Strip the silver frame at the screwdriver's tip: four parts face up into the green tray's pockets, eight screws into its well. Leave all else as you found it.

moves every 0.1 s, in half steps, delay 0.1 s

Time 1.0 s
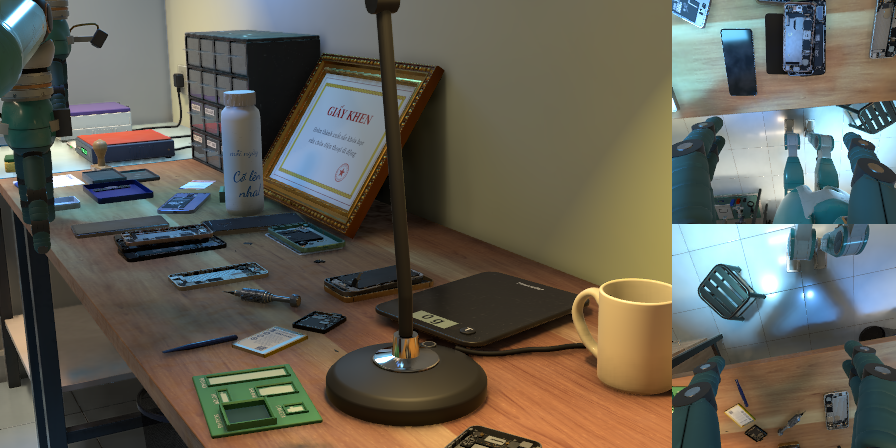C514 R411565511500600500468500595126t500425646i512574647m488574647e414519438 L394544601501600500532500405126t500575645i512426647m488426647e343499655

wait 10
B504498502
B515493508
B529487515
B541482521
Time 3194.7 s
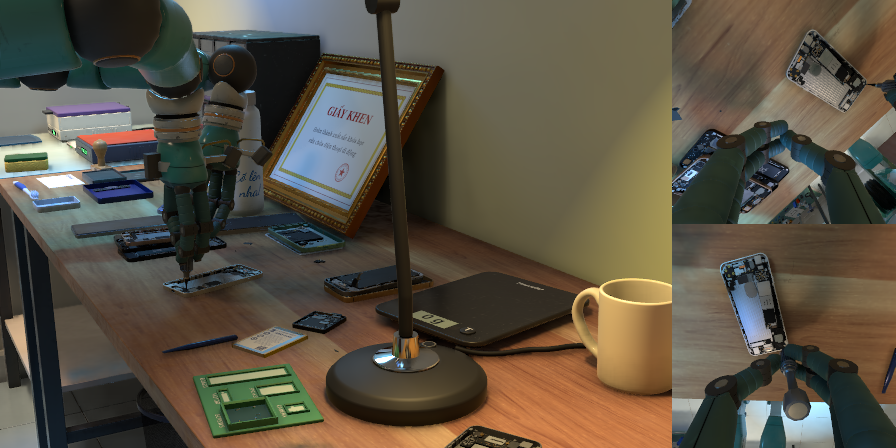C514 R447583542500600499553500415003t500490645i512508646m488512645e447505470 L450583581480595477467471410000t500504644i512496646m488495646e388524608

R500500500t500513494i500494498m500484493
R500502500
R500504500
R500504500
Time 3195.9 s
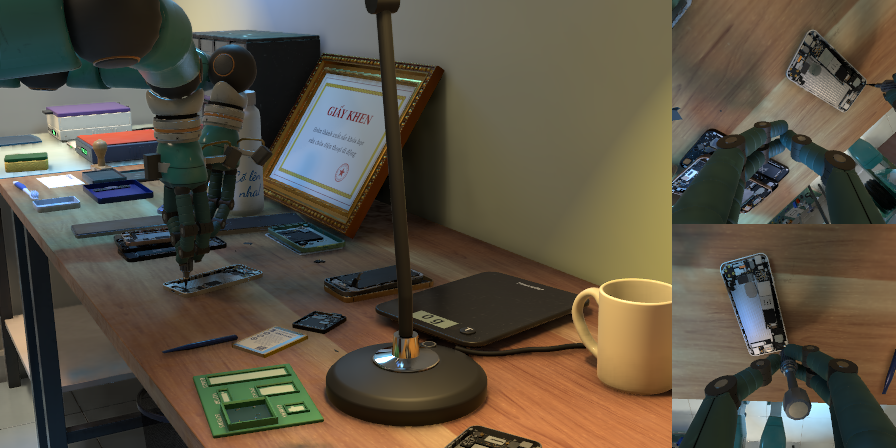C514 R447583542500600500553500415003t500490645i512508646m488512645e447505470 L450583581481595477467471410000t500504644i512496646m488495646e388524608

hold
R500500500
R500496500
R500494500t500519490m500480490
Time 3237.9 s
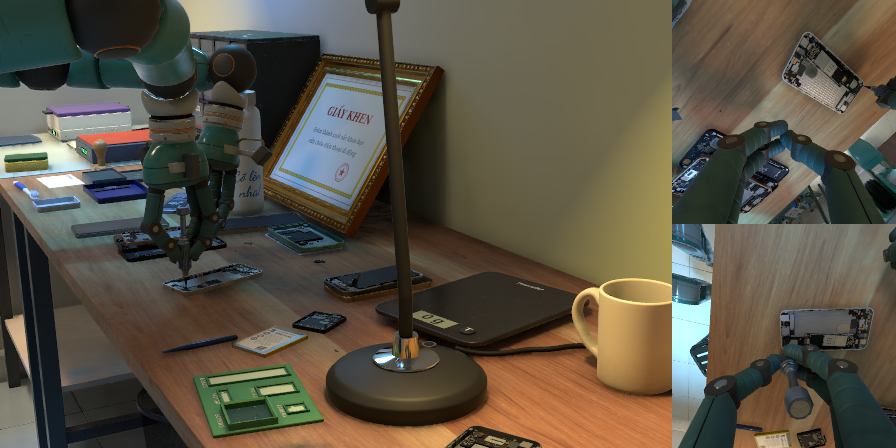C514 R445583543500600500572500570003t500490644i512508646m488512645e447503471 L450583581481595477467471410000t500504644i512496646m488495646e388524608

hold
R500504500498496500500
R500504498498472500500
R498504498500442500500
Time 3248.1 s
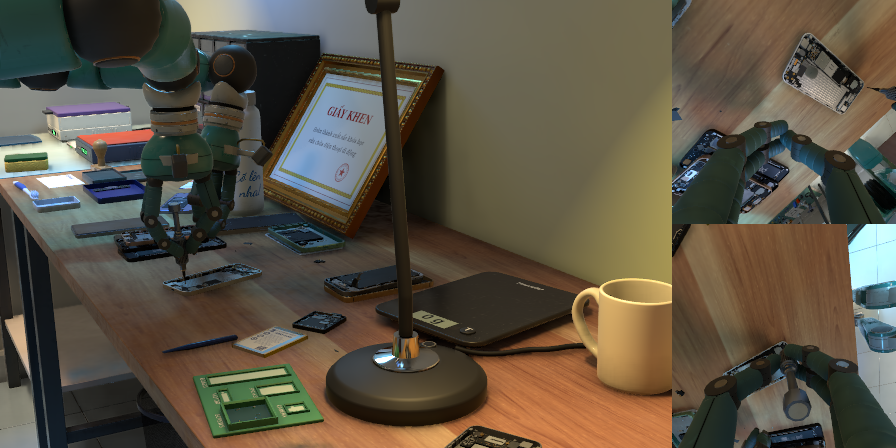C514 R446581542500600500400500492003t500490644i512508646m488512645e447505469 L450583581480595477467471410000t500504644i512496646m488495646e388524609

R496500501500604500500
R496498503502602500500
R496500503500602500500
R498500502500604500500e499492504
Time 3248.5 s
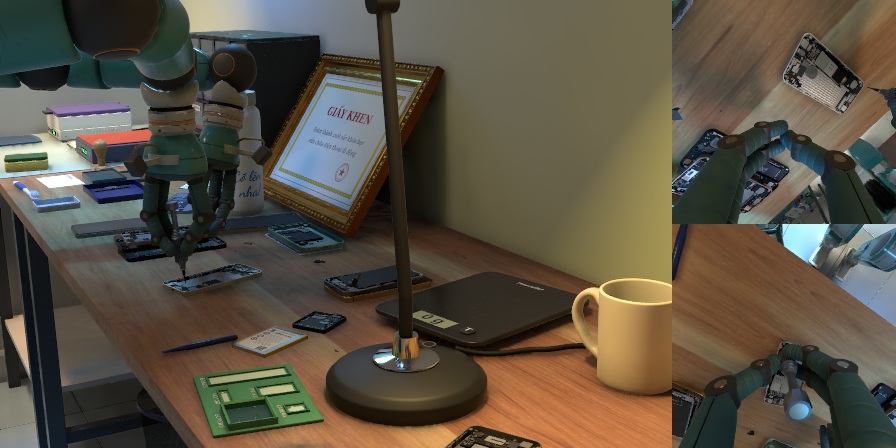C514 R446581542500600500423500563003t500490644i512508646m488512645e447504470 L450583581481595477467471410000t500504644i512496646m488495646e388524609

R499500504500604500500
R499498504502604500500
R498502502500604500500e499492506
R500500502500596500500
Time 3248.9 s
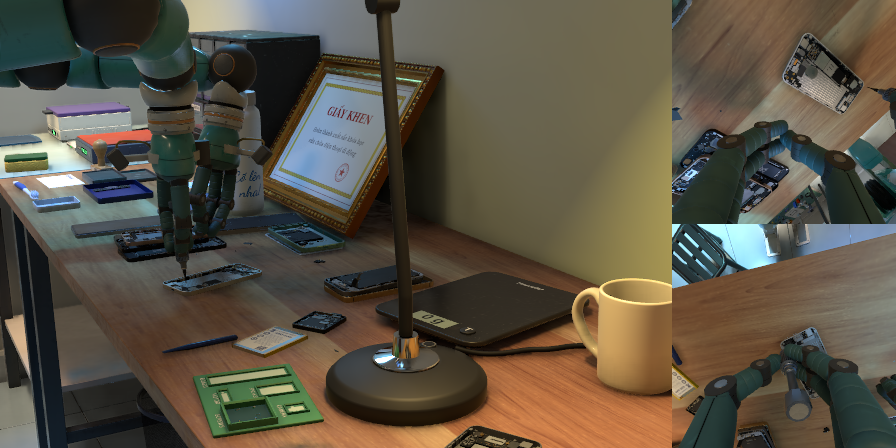C514 R445581543500600500488500599003t500490644i512508646m488512645e447502471 L450583581480595477467471410000t500504644i512496646m488495646e388524608

R500500502500562500500
R500498502
Rt500517491i500491496m500481491
Rt500513494i500495498m500484493
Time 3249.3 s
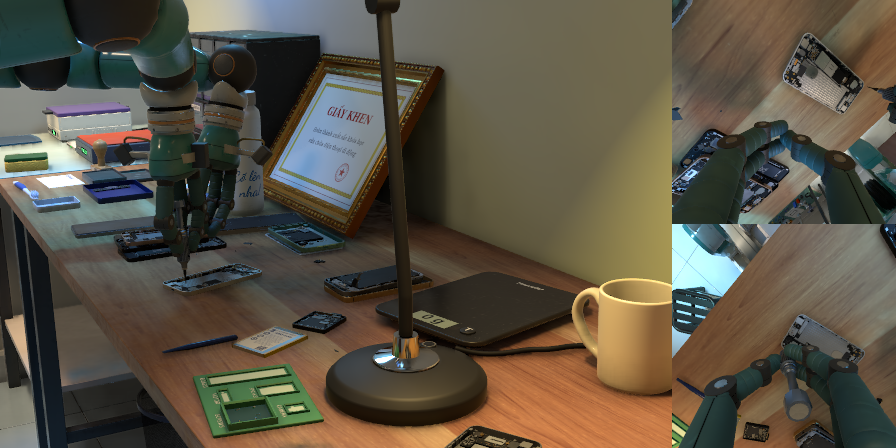C514 R445581543500600499525501597003t500490644i512508646m488512645e447502471 L450583581481595477467471410000t500504644i512496646m488495646e388524609

R500500500500506500500
R500500502500544500500
R500500502500582500500
R501500504502600500500t500515493i500493498m500483493e499492504
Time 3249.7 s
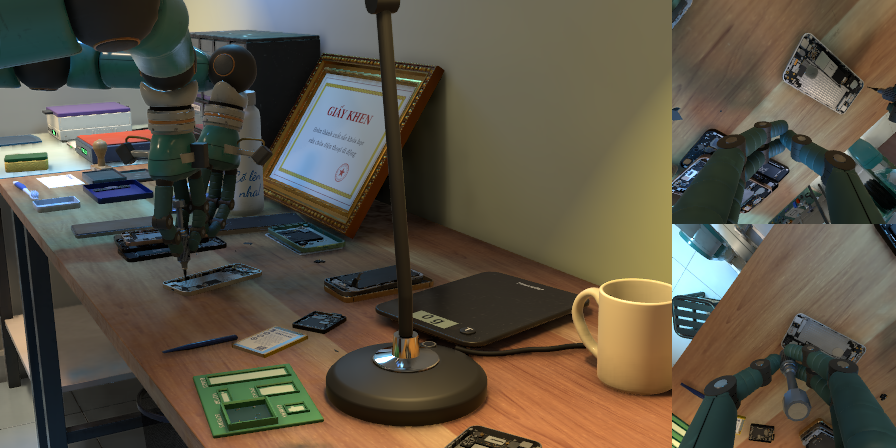C514 R445581543500600499545501589004t500489645i512509646m488512645e447502472 L450583581481595477467471410000t500504644i512496646m488495646e388524609

R503500504502604500500t500517492i500492497m500482492
R502500502500606500500t500519490i500490495m500480490
R504500501500606500500t500520490i500489495m500479490e498492502
R504500501500606500500
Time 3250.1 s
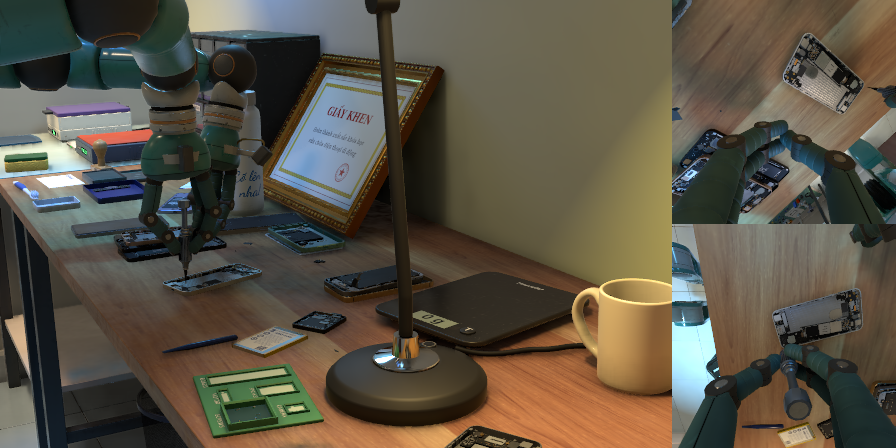C514 R446581544500600500591500542004t500490645i512508646m488512646e446501472 L450583581481595477467471410000t500504644i512496646m488495646e388524609

R504498501500604500500
R502500500500606500500e498490502
R504500497500606500500
R504500497500604500500
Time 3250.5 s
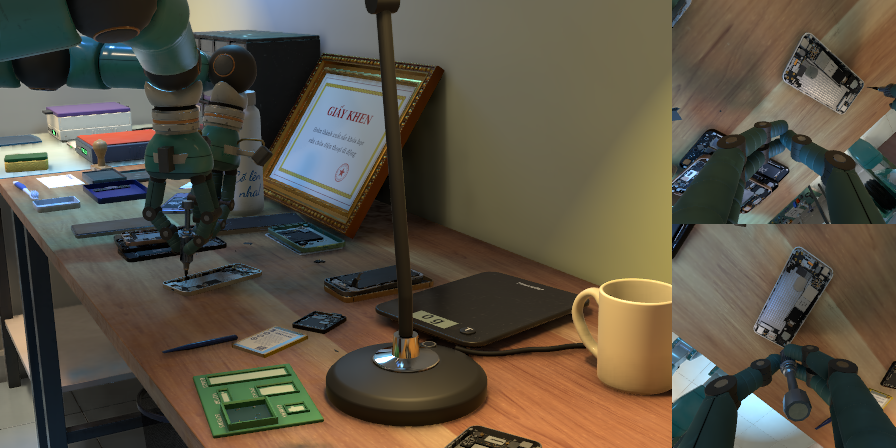C514 R447581544500600500590500457003t500490645i512508646m488512645e446498473 L450583581480595477467471410000t500504644i512496646m488495646e388525609

R504500497500598500500
R502504498500562500500e498492502
R502510498500524498500
R500510500t500517491i500492496m500481491
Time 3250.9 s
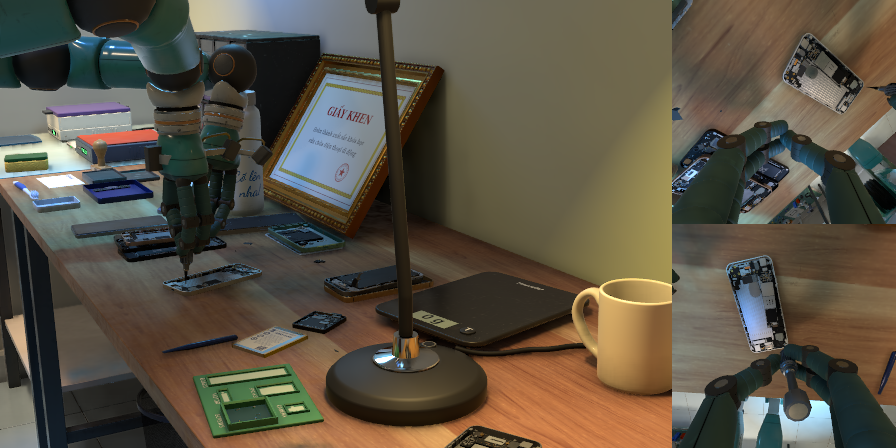C514 R447581543500600500554500416003t500490645i512508646m488512645e446497473 L450583581481595477467471410000t500504644i512496646m488495646e388524608

R500510498500500500500t500513494i500495498m500484493
R500506500
R500506500
hold
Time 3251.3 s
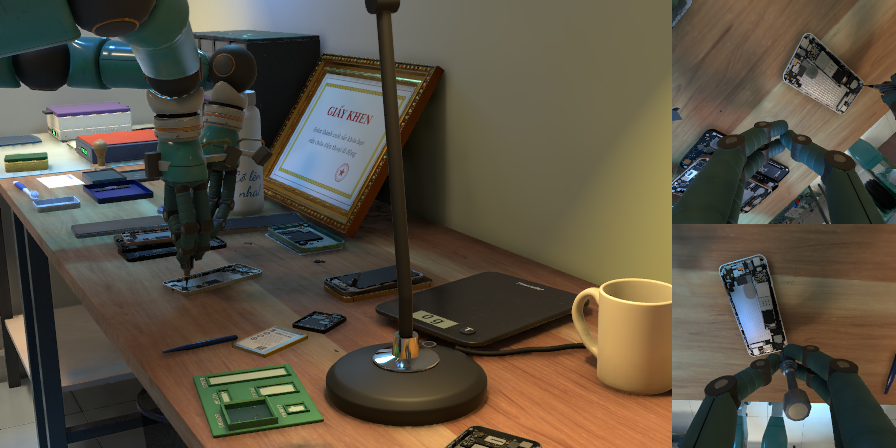C514 R447583543500600500553500415004t500490645i512509646m488512645e446498473 L450583581480595477467471410000t500504644i512496646m488495646e388524608

R500504500
Rt500516492i500493497m500482492
Rt500518491i500491496m500480491
Rt500520489i500489495m500479490
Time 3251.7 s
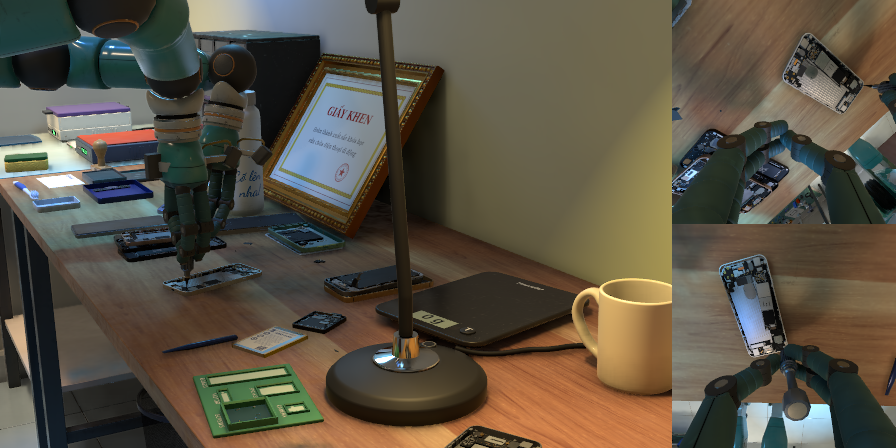C514 R447583543500600500553500415004t500490645i512509646m488512645e446498473 L450583581481595477467471410000t500504644i512496646m488495646e388524608

hold
hold
hold
hold
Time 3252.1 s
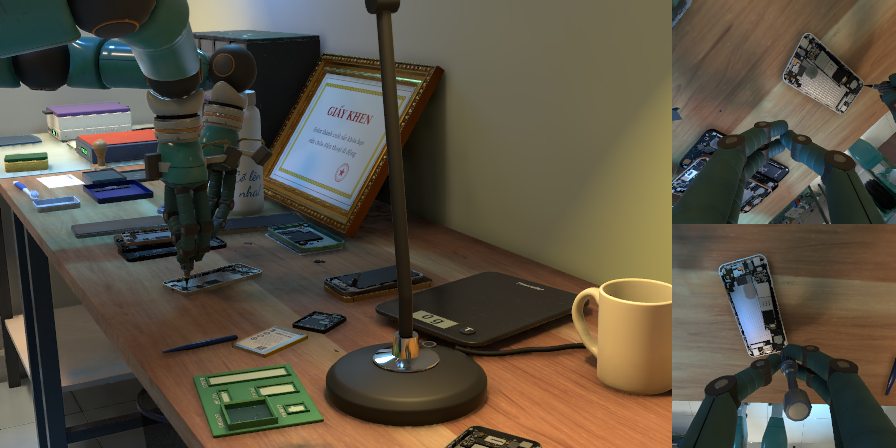C514 R447583543500600500553500415003t500490644i512508646m488512645e446498473 L450583581481595477467471410000t500504644i512496646m488495646e388524608

hold
hold
hold
hold
hold
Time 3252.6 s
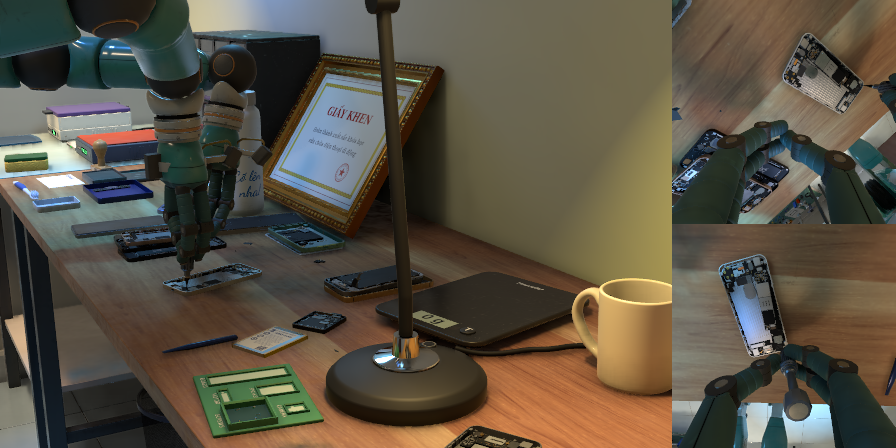C514 R447583543500600500553500415003t500490644i512508646m488512645e446498473 L450583581481595477467471410000t500504644i512496646m488495646e388524608

hold
hold
R500498500
R500494500
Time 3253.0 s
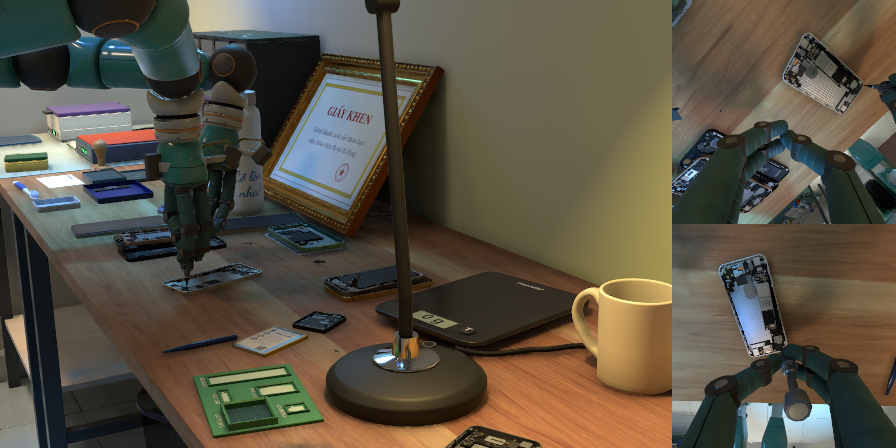C514 R447583543500600499553500415003t500490644i512508646m488512645e446498473 L450583581481595477467471410000t500504644i512496646m488495646e388524608

R498494500t500517492i500491497m500480491
Rt500513494i500495498m500483493
R498502498
R500504500
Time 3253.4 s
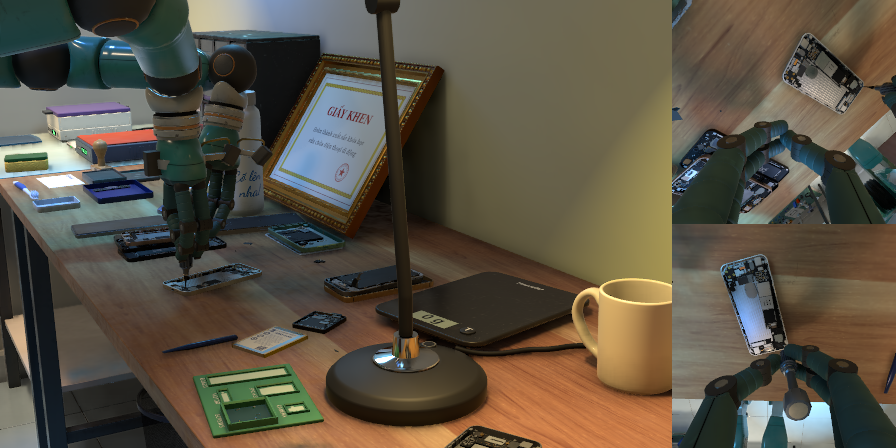C514 R447583543500600500553500415004t500490645i512509646m488512646e446498473 L450583581481595477467471410000t500504644i512496646m488495646e388524608

R500504500
R500504500
R500504500
R500504500
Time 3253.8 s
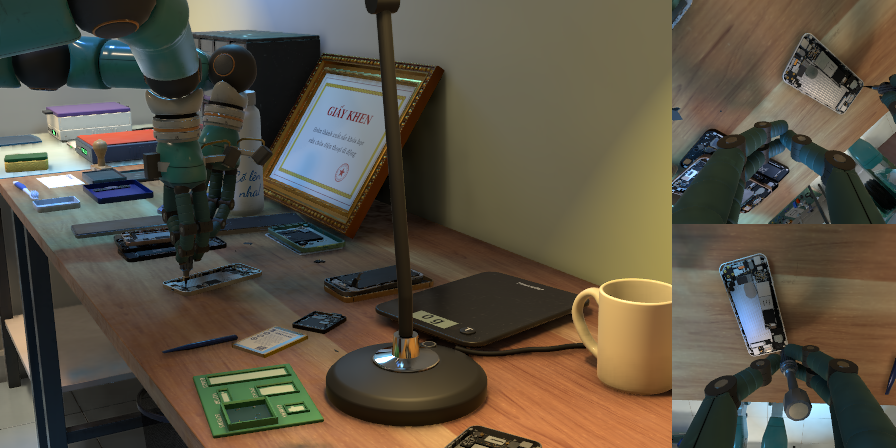C514 R447583543500600500553500415004t500490645i512509646m488512646e446498473 L450583581481595477467471410000t500504644i512496646m488495646e388524609

Rt500516492i500492497m500482491
Rt500518491i500491496m500480491
Rt500520489i500489495m500479489
hold
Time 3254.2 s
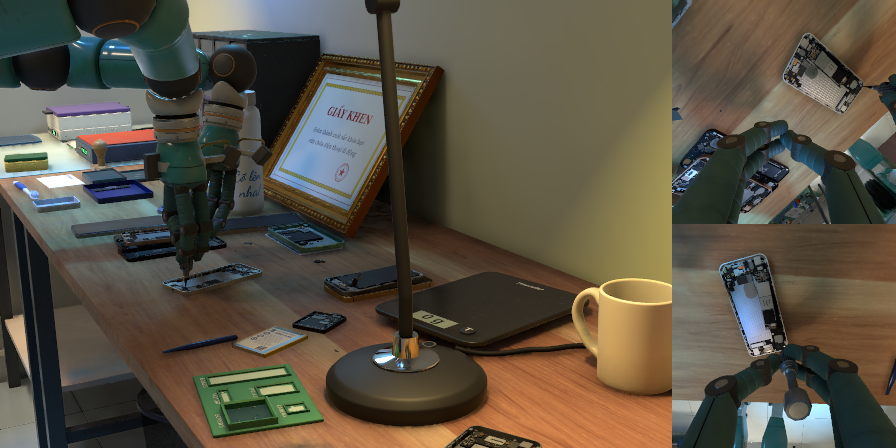C514 R447583543500600500553500415003t500490645i512508646m488512645e446499473 L450583581481595477467471410000t500504644i512496646m488495646e388524608

Rm500479490
hold
hold
R500504500500478500500
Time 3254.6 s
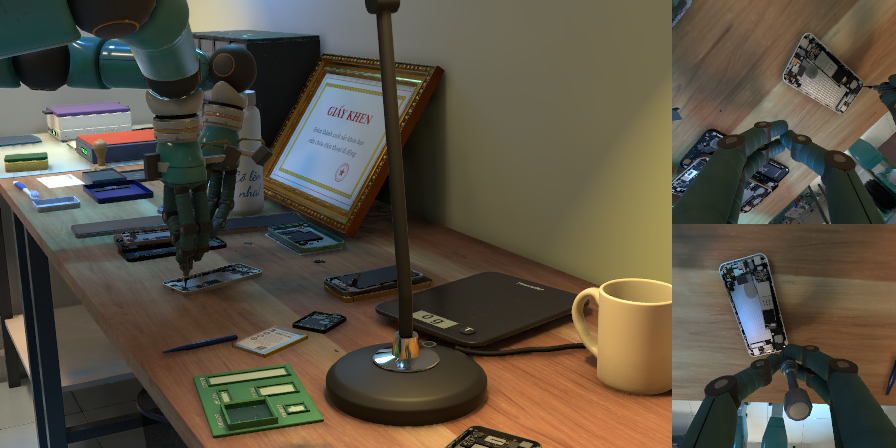C514 R447583543500600500553500415003t500490644i512508646m488512645e446499473 L450583581481595477467471410000t500504644i512496646m488495646e388524608

R498504500500450500500
R498504500500424500500
R496504503498406500500e501504504
R496504503498398500500
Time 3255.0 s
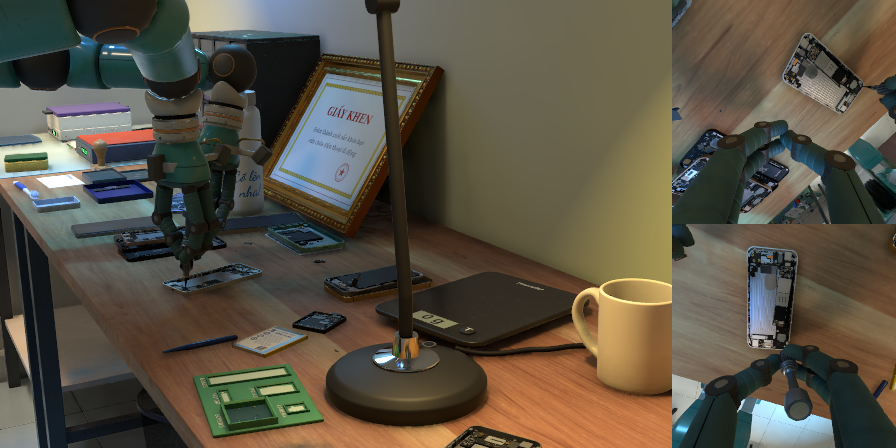C514 R446583543500600500587500451003t500490644i512508646m488512645e446500473 L450583581481595477467471410000t500504644i512496646m488495646e388524609

R496504501500396500500
R496504499500396500500
R496504499500396500500e500502500
R496504499498396500500
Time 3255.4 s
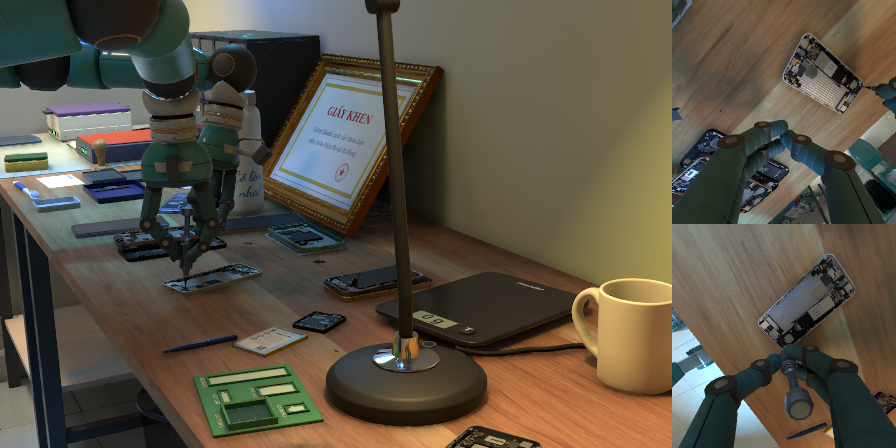C514 R446583544500600500597500525003t500490644i512508646m488512645e446501473 L450583581481595477467471410000t500504644i512496646m488495646e388524608

R497504496498396500500
R497504496500426502500
R500504498500466502500
hold
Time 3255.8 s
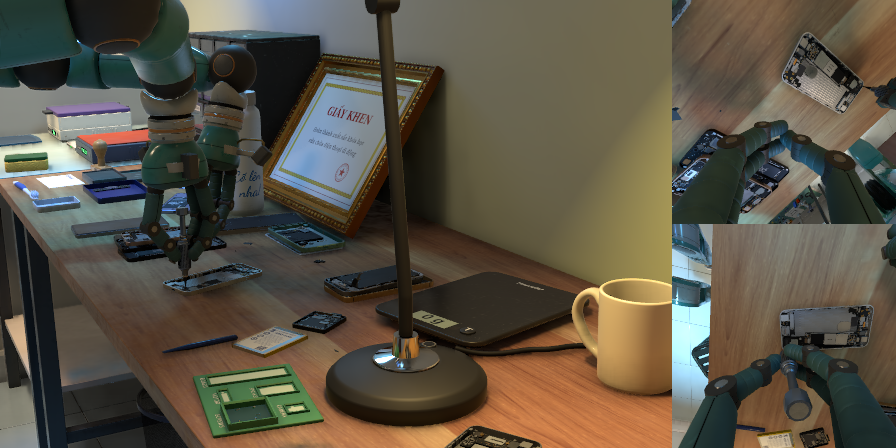C514 R445583543500600500571500570003t500490644i512508646m488512645e447502472 L450583581480595477467471410000t500504644i512496646m488495646e388524608

hold
hold
hold
hold
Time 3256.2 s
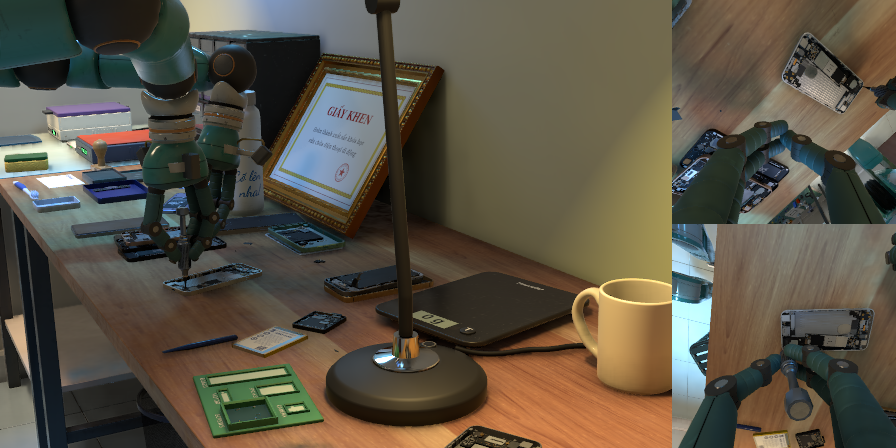C514 R445583543500600500571500570003t500490644i512508646m488512645e447502472 L450583581481595477467471410000t500504644i512496646m488495646e388524608

R500500500
R500496500
R500496500
R502496500t500514493i500494497m500483492
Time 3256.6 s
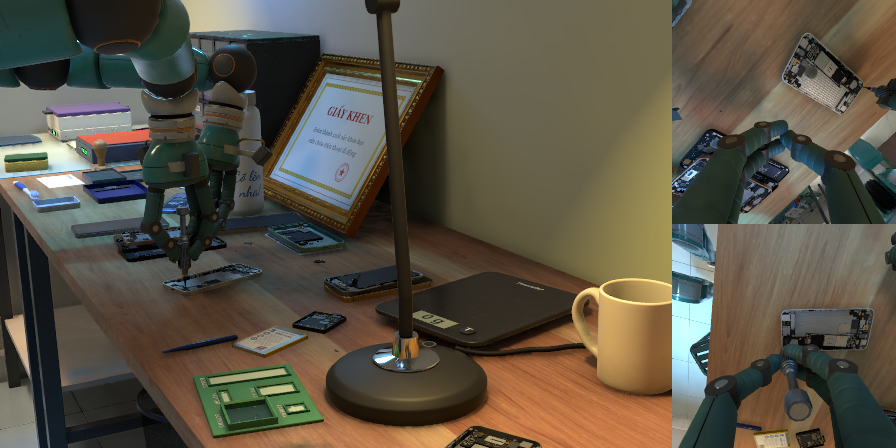C514 R445583543499600500571500570003t500490644i512508646m488512645e447502472 L450583581480595477467471410000t500504644i512496646m488495646e388524608

R502500500t500513494i500495498m500484493
hold
R500504500
R500504500
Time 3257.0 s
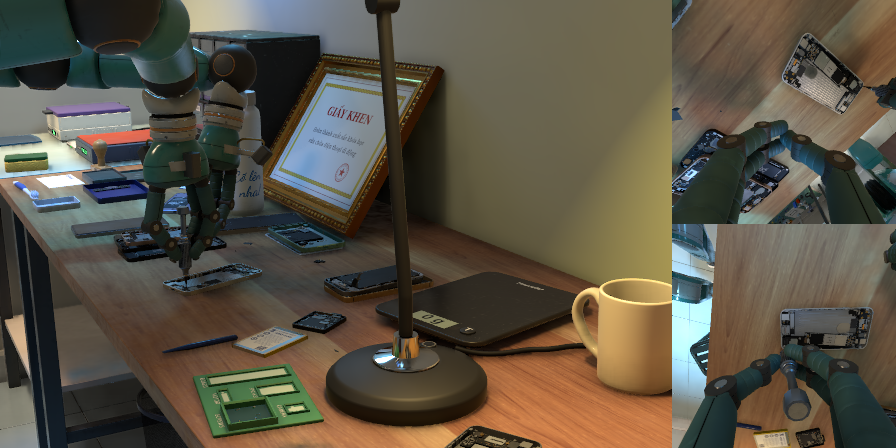C514 R446583543499600500571500570004t500490645i512509646m488512645e447502472 L450583581481595477467471410000t500504644i512496646m488495646e388524608

R500504500
R500506500
Rt500515493i500494497m500483492
Rt500517492i500492497m500481492
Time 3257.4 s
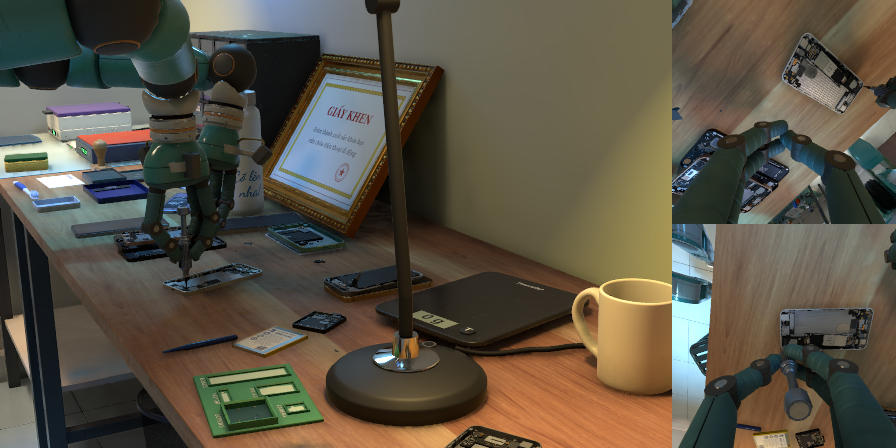C514 R446583543500600500571500570004t500490645i512509646m488512645e447502472 L450583581481595477467471410000t500504644i512496646m488495646e388524608

Rt500519490i500490496m500480490
Rt500520490i500489496m500479490
hold
R500500498
R500496498
R500496500
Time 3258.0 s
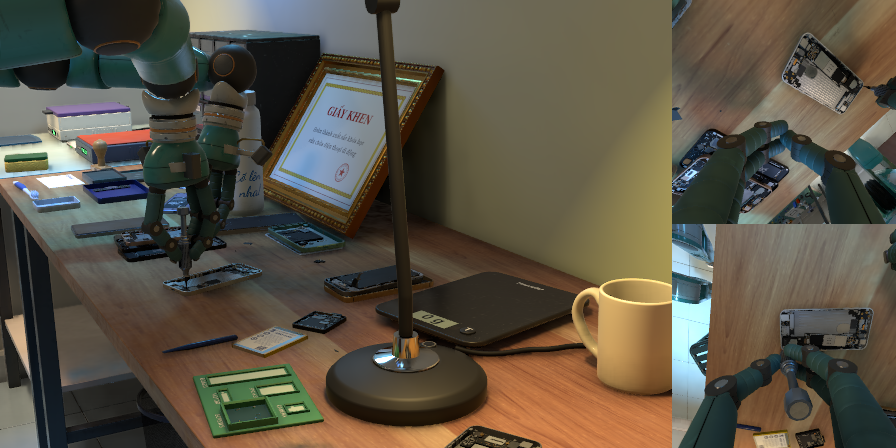C514 R445583543499600500571500570003t500490645i512508646m488512645e447502472 L450583581480595477467471410000t500504644i512496646m488495646e388524608

Rt500514493i500494497m500483492
Rt500513494i500495498m500484493
R500502500
R500504500
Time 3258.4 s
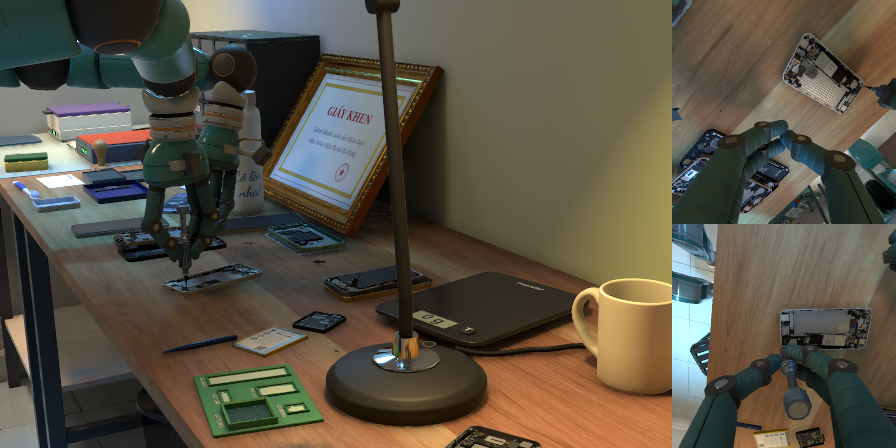C514 R445583543499600500571500570004t500490645i512508646m488512645e447502472 L450583581481595477467471410000t500504644i512496646m488495646e388524608

R500506500
hold
R500504500
Rt500516492i500493497m500482492
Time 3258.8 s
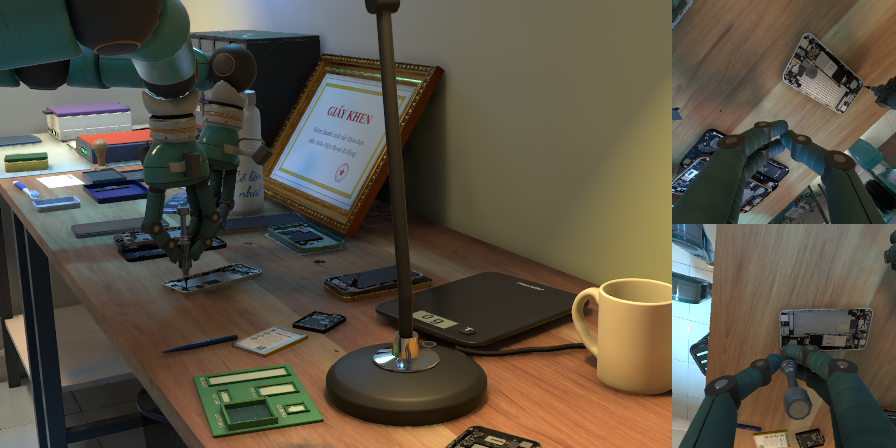C514 R445583543500600500571500570004t500489645i512509646m488512645e447502472 L450583581481595477467471410000t500504644i512496646m488495646e388524608

Rt500518491i500491496m500481491
Rt500520489i500489495m500479490
hold
hold
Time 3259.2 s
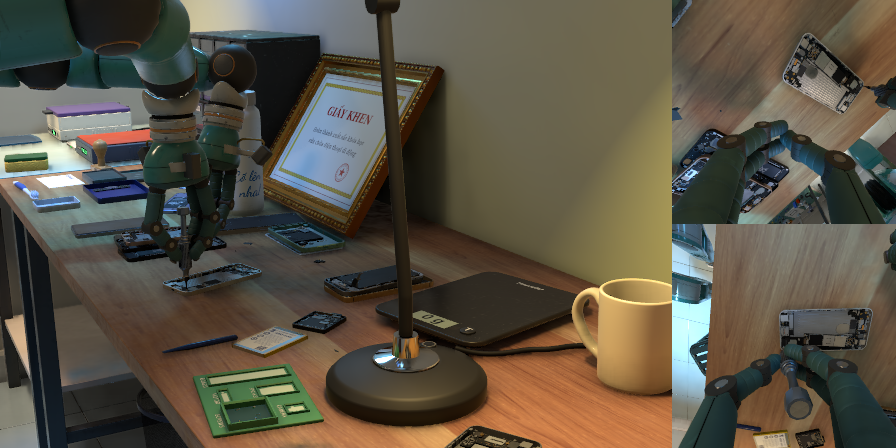C514 R446583543500600500571500570003t500490645i512508646m488512645e447502472 L450583581481595477467471410000t500504644i512496646m488495646e388524608

hold
hold
hold
hold
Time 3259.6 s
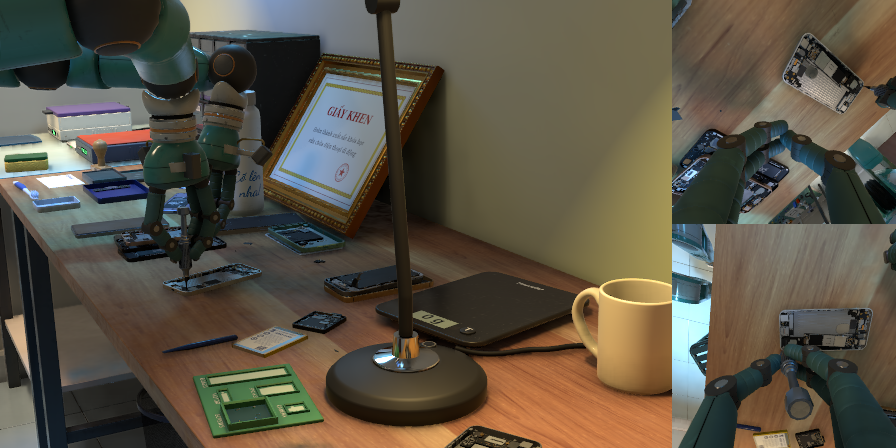C514 R446583543500600500571500570003t500490644i512508646m488512645e447502472 L450583581481595477467471410000t500504644i512496646m488495646e388524608

hold
hold
R500500498
R500496498
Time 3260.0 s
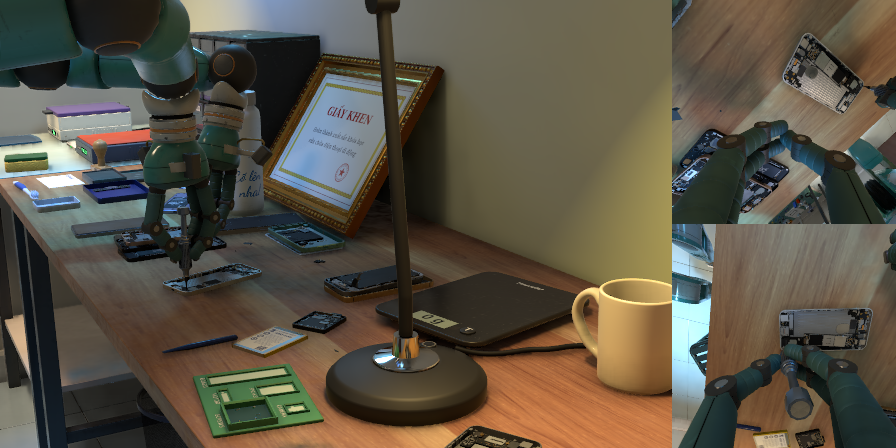C514 R446583543500600500571500570003t500490644i512508646m488512645e447502472 L450583581481595477467471410000t500504644i512496646m488495646e388524608

hold
R498496500t500514493i500494497m500483492
R498500500t500513494i500495498m500484493
R500502500
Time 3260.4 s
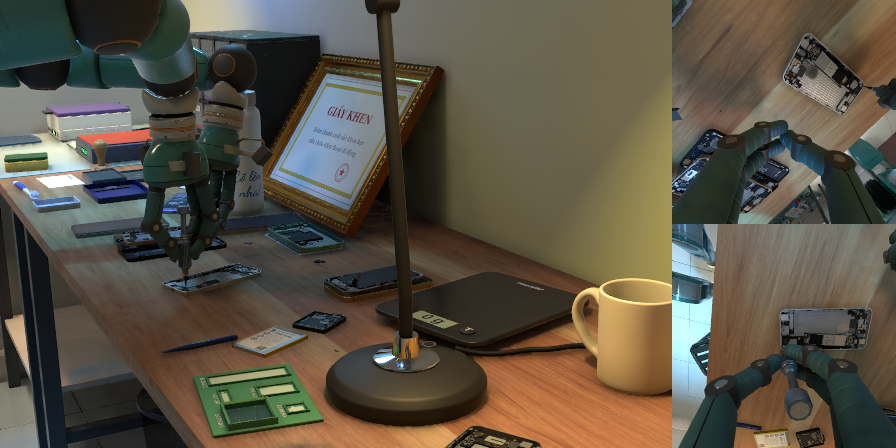C514 R445583543499600500571500570003t500490644i512508646m488512645e447502472 L450583581481595477467471410000t500504644i512496646m488495646e388524608

R500504500
R500504500
R500504500
R500506500
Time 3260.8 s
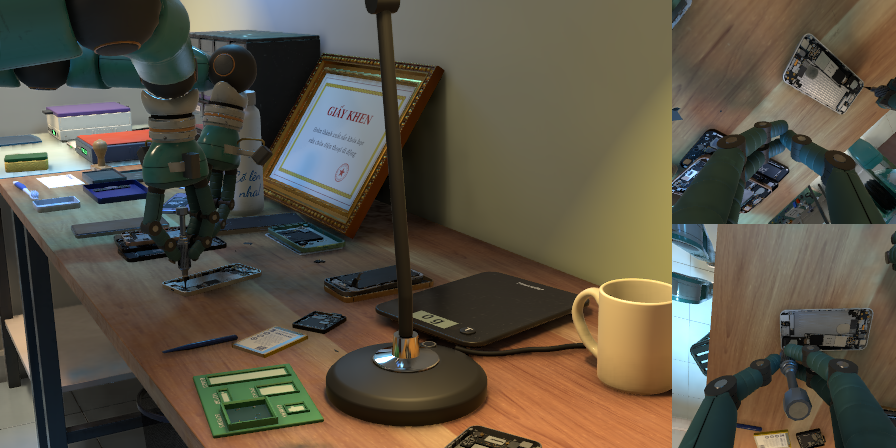C514 R445583543500600500571500570004t500489645i512509646m488512645e447503472 L450583581481595477467471410000t500504644i512496646m488495646e388524608

Rt500515493i500493497m500483492
Rt500517492i500492497m500481492
Rt500519490i500490495m500480490
Rt500520489i500489495m500479490
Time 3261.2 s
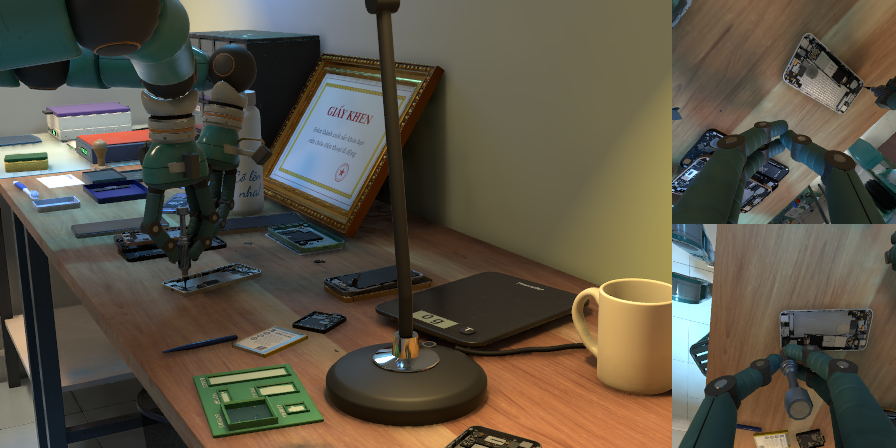C514 R445583543500600500571500570004t500490645i512508646m488512645e447503472 L450583581481595477467471410000t500504644i512496646m488495646e388524608

hold
hold
hold
hold
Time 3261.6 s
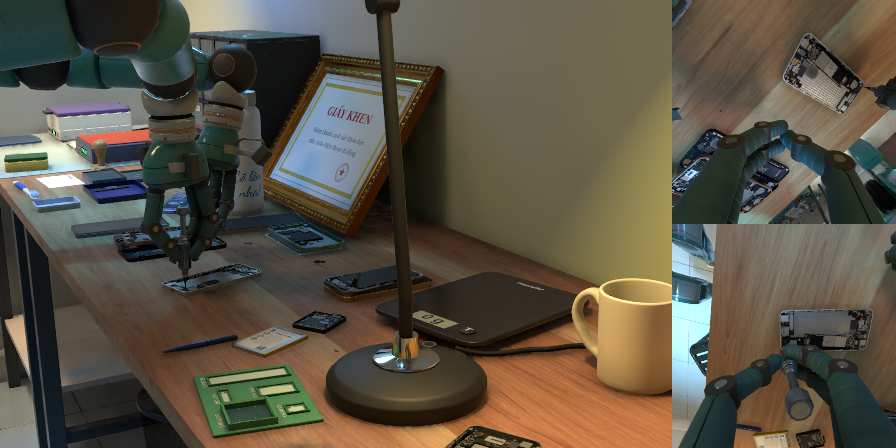C514 R445583543500600500571500570003t500490644i512508646m488512645e447503472 L450583581481595477467471410000t500504644i512496646m488495646e388524608

hold
hold
R500504498
R500500498
